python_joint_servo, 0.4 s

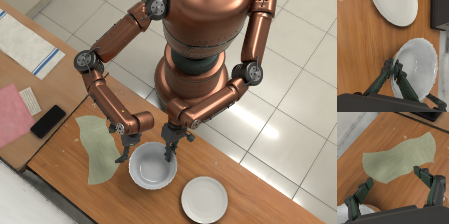R joints 59 70 -36 90 -131 111 105, 625 -502 811, 5 -53 -85, -100 -9 0, 129. L joints 89 -1 -44 52 -143 80 90, 706 -268 803, 47 -20 -86, 39 -83 40, 6. Torso joints 238. Camera 1066 -331 2257, -36 6 -93, 15 99 0
right.servo_j([1.030, 1.221, -0.624, 1.574, -2.278, 1.939, 1.834])
right.gripper.move(0.129)
left.servo_j([1.551, -0.025, -0.772, 0.914, -2.491, 1.394, 1.566])
left.gripper.move(0.006)
torso.move(0.238)

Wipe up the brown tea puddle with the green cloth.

right.servo_j([1.028, 1.221, -0.625, 1.574, -2.279, 1.937, 1.835])
left.servo_j([1.569, 0.012, -0.751, 0.938, -2.465, 1.415, 1.548])
left.gripper.move(0.000)
